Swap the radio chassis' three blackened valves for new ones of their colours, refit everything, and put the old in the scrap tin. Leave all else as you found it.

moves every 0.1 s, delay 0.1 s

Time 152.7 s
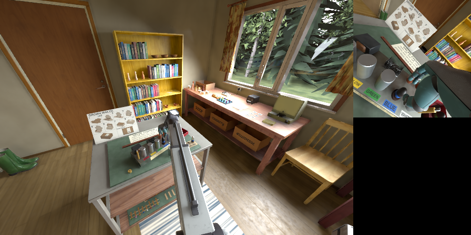C531 R469659446500600500430500572037t515522622i523574623m507573623r491532578l482532570e495613404

R501507500
R501514500
R500521500
R500524500t500502500i500496500m500499500
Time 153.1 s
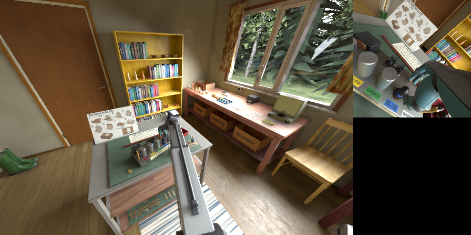C531 R469662446500600500430500572037t515522622i523574623m507573623r491532578l482532570e495616404

R500521500t500505500i500493500m500496500
R500515501i500493500
R500508501t499504500i500493500m500496500
Rt499504500i500493499m500496500
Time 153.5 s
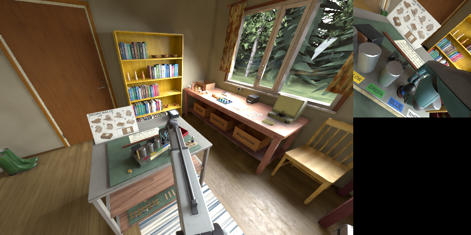C531 R469670446500600500430500572027t516526622i523567623m507570623r491532578l482532570e495623404

R500502500t500504500i500493499m500496500
Rt500504500i500499500m500496500
Rt500504500m500496500
Rt500499500m500498500
Rt501512496i499492498m499494498r500499498l501500499
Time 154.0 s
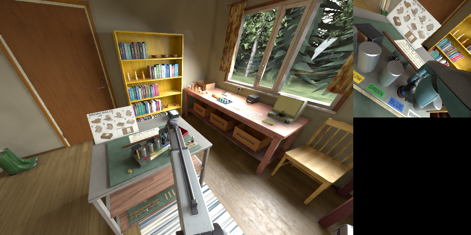C531 R469670446500600500430500572020t515530622i524564623m507566623r491532578l482532570e495623404

Rt503525490i498485496m499488495r500499496l501499497
Rt505534482i497479493m499482491l501499496
Ri497481494r500499496l502499496
Rt504533483i497481494m499482492r500499496l502500496
Rr500499496l501500496
Rt504533482r500499496l501499496
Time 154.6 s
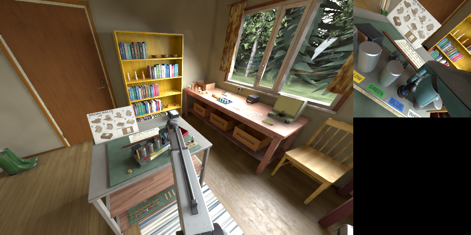C531 R469670445500600500430500572015t516533621i525561623m506564622r491530574l483531564e495623404

Rt504534481m499481491r500499496l500499496
R500498501i495482494r500499496
R500494501r500499496l500500498
R500490501t505536479i495480493m501481490r500499496l500501498
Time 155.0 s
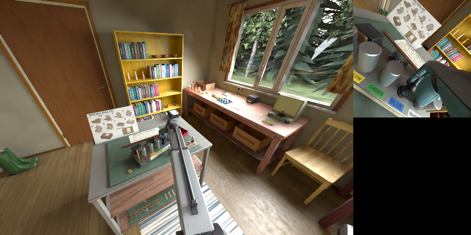C531 R469670445500600500430500572014t516533621i525560622m504564622r491529570l483530559e495623404

R501485501t505537479r500500496
R501488500r500500496
R500492501i496481493m499481491
R500496501
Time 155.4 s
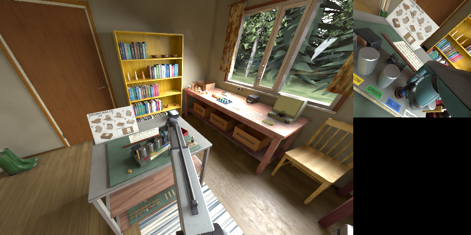C531 R469665446500600500431500572014t515532622i524559622m507564622r492528566l483531557e495619404

hold
hold
Rt505531484i499485495m501485493r500500497l501500500
R499500500t504525489i500489497m501488495
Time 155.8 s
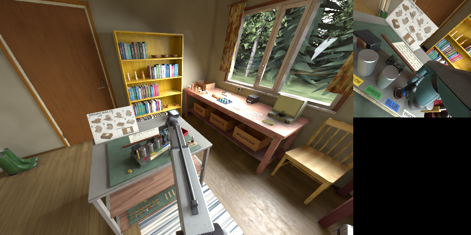C531 R469663446500600500430500572014t514532621i522560622m505563622r492528565l483531557e495617404

R500495501t503521491i500491497m501490496
R501488501500501500500t503518493i499493498m500492497
R502479503t503516494i498494498
R502473504500502500500t503515495i498495499m500493497l500500501
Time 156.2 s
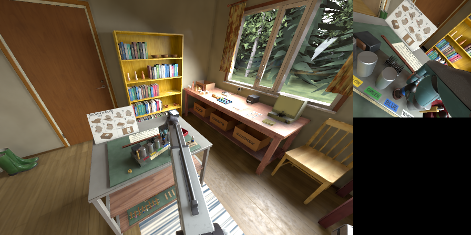C531 R469660446500600500431500572015t514532621i524559622m506564623r492528564l483531556e495615404

R504473506500503501500t502514496
R506476507500503500500t502513496i499495499m500494498
R507479510500503500500
R509483512500504500500i499496499m500495498
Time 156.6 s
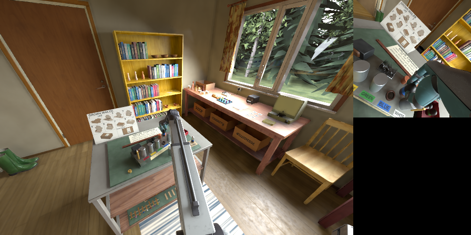C531 R471648448500600500434500575016t514531622i523560622m506564622r492528564l483531556e497605405

R511486515500505500500t502513496
R513488517500504500500t502512496r500501499
R515492518500504500500
R517495520500505500500
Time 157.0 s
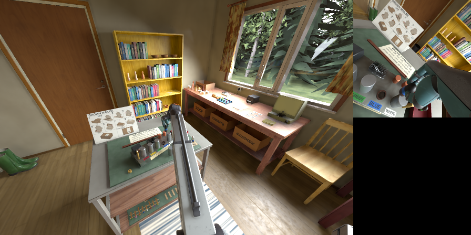C531 R476641454500600500438500579016t514531622i523560622m506565622r492528564l483531556e499599410

R518499522500505500500
R519503524500506500500
R521507525500506500500
R522509526501506500500
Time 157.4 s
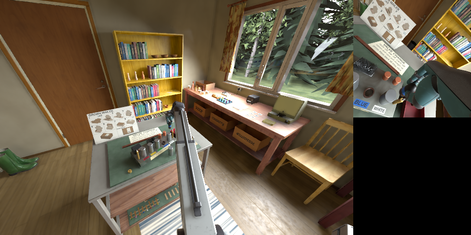C531 R484640463499600499445500583016t514531622i523560622m506565622r492529564l483531556e505597418

R523511527501507499500
R523514528500507499500m500494498
R524517530500507500500t503514495i499494498m500493497
R527520533501508500500t503516494i499493498m500492497
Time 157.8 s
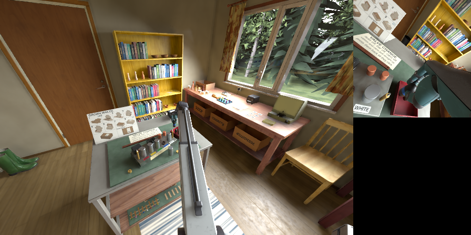C531 R494644475500600500453500588016t514531622i523560622m506565622r492529564l483531556e511601428

R529523534501509500500
R529525535500508500500
R526526531500506499500
R520524525501504499500
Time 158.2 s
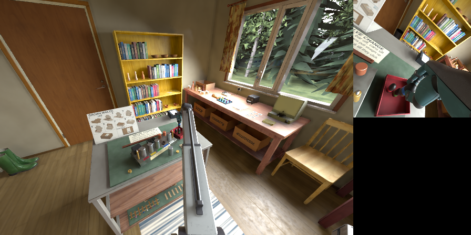C531 R506653489499600499464500593016t515532621i524561622m506565622r492529564l483531556e520609440

R513520515
R506516507
R501509502
hold
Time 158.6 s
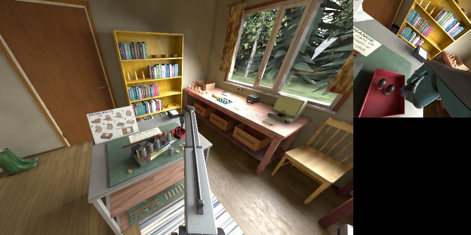C531 R513662497500600500468500595016t515532621i524561622m506565622r492529564l483531556e524616447

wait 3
R499501500
hold
R499501500
hold
hold
R499506500
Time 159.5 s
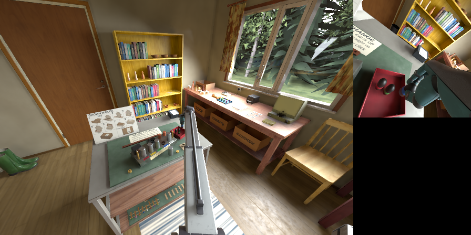C531 R512663497500600500468500595016t515532621i524561622m506565622r492529564l483531556e524617447

R499511500
R499519500
R500525500
R500527500
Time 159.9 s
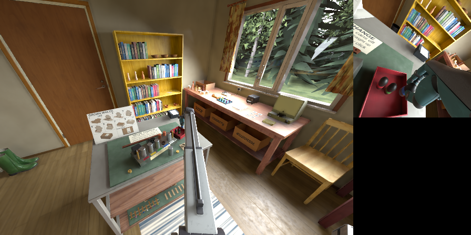C531 R512667497500600500468500595016t515532621i524561622m506565622r492529564l483531556e524621447

R500527500
R499522500
R499517499
R500512500
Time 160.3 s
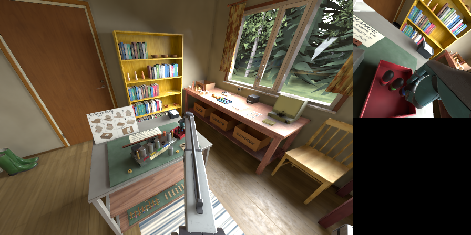C531 R512678497500600500468500595016t515532621i524561622m506565622r492529564l483531556e524630446

R500509500t501512497i499494499m500494498
Rt500504499i500498500m500498499
R499503500499499500500t500499500i500501500m500501500r500500499
Rr500500501
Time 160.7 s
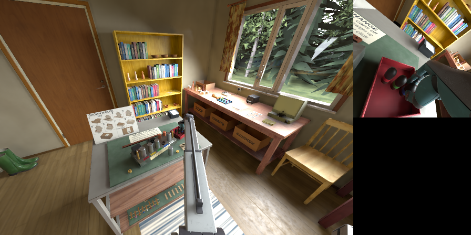C531 R512681497500600501468499595017t515531622i524561623m506565622r492529564l483531556e524633446

Rt500499500i500501500m500501500r499500500
R500502500i500502500m500501500r500500499
Rt500497500i500504500m500503500r500500499
Rt500492500i500512500m500508500r500500503l500500503
Rr500501507l500500505
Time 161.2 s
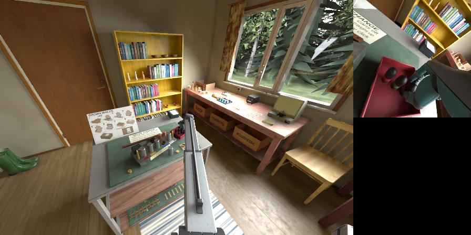C531 R512681497500600500467500594021t515529622i524564623m506567623r492529565l483531556e524633447

Ri499506499m500504500r500501505l500501510
Rl500500506
R500495500r499501503l500500504
R500488500r499501503l500500502
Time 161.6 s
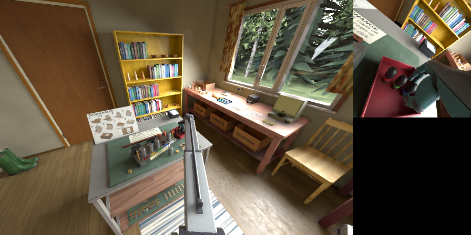C531 R512681497500600500467500594036t515522622i524573623m506574623r492530571l483531564e524633447

R500481499i500501500l500501502
R501477498500499500500r500501503l500501502
R504479494500498500500r500501503l500501502
R507483489500496500500l500501502
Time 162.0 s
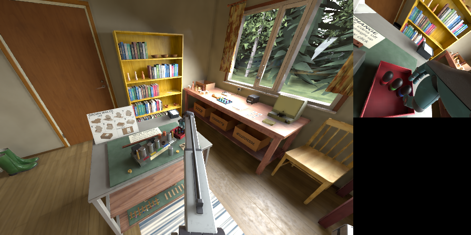C531 R513673496500600500466500594037t515522622i523573622m506573623r491531575l482532566e525626446

R511487483500493500500r500500502l500501504
R515493478500491500500
R519498472500489500500l500500502
R521501467500487500500l500500501
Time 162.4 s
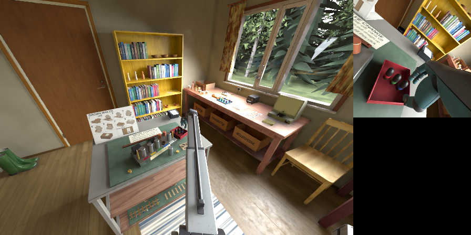C531 R517667489500600500458500591037t515522622i523574622m506573623r492531578l482533570e531621440

R525504462499485500500
R527506459499484500500
R526506461499486500500
R523505465499489500500
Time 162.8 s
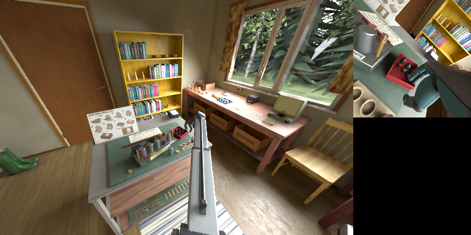C531 R528668473500600501439500579037t515522622i523574622m506573623r492531578l482532570e544621428

R517504474499494500500
R510503484499497500500
R505503493
hold
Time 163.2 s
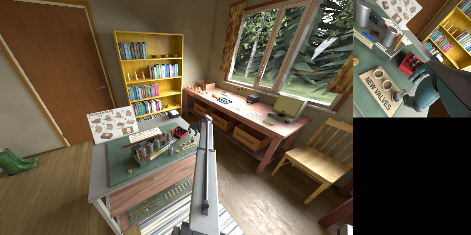C531 R535669461500600500431500572037t515522622i523574622m506573623r492531578l482532570e552622419

hold
hold
hold
R500508501
R501515502
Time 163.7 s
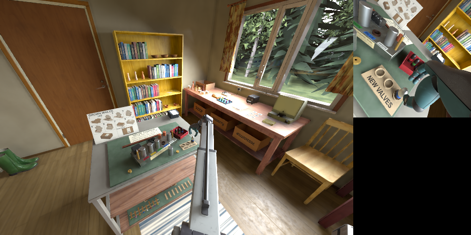C531 R536669461500600500430500572037t515522622i523574622m506573623r492531578l482532570e552622419

R501520503
R500522502t500501500i500501500m500499500
R500520501t500505500i500498500m500496500
R500515500
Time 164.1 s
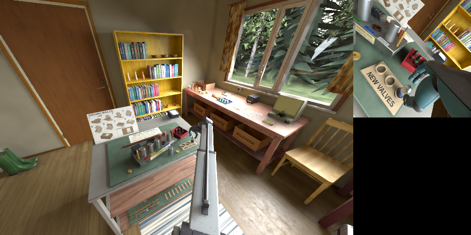C531 R536677461500600500430500572037t515522622i523574622m506573623r492531578l482532570e553629420

R499509500t500504500m500496500
R499505500t500504500i500498500m500496500
Rm500496500
Rt500504500m500496500
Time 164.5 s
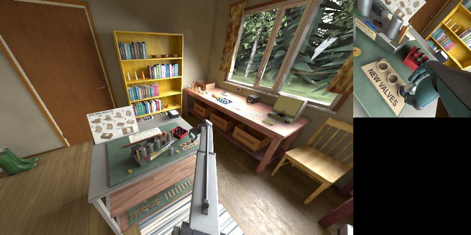C531 R536681461500600500431500572028t515527622i523571622m506568623r492531578l482532570e553632420

Rt500504500i500498500m500496500
Rt500504500m500496500
Rt500499500m500501500
Ri500499501m500501500
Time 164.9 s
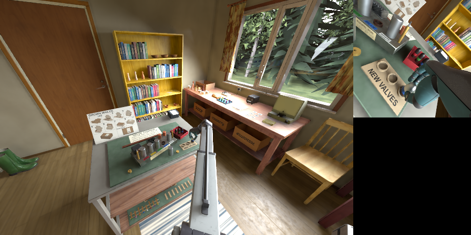C531 R536681461500600500431500572022t515530622i523569622m506565623r492531578l482532570e553632420

Ri500498501
Ri500497500
Ri500494500
Ri500492499
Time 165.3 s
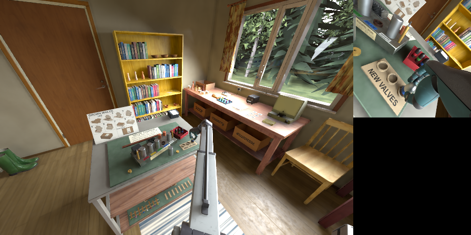C531 R536681461500600500431500572023t515529622i523567623m506566623r492531578l482532570e553632420

Ri500494499
R499500501i500498500
R499496501t501506498m500497499r500500499
R499491500t501510498i500499500m500496499r500499496l501499497
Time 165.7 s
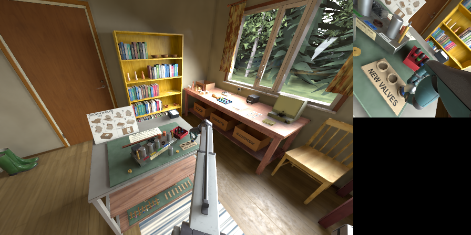C531 R536681461500600500431500572021t515528622i524562623m506566623r492531578l482532570e553632420

R500486500i499498500l502499496
R499481500i499495499m500496499r500499496
R496479500t501509497i499494499m500495498r500499496l502500496
R492479499t501510497i499493499m500494498r500499496l501499496
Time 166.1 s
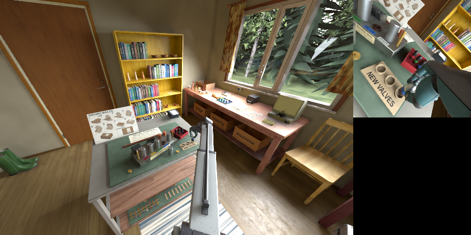C531 R536674461500600500431500572018t515531622i523563623m506565623r492530575l483531566e553627420

R487479498t501511496r500499496
R481480496r500499496l501499496
R475482494i499495499r500499496l501500496
R469484493
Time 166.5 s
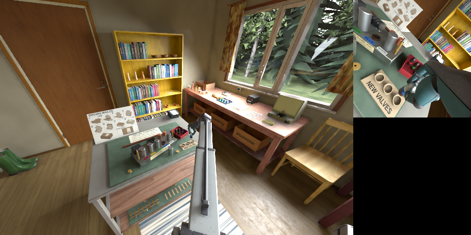C531 R531665460500600500430500572017t515530622i524562623m506564622r492529571l483530562e548618418

R462485492r500499496l500500498
R458485491
R455485490r500500496l500501498
R453484490
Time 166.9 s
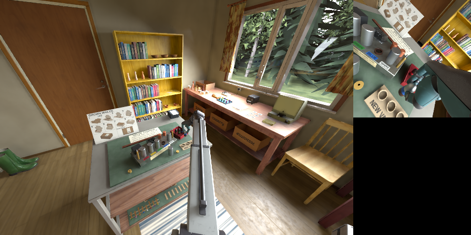C531 R515657456500600500431500572017t515530622i523562623m506564622r492528567l483530558e534612415

R452484490
R452485489t501513496i499494499r500501497
R452485489t502514495i499493498m499494497
R453485490t502516494i499492498m499493497
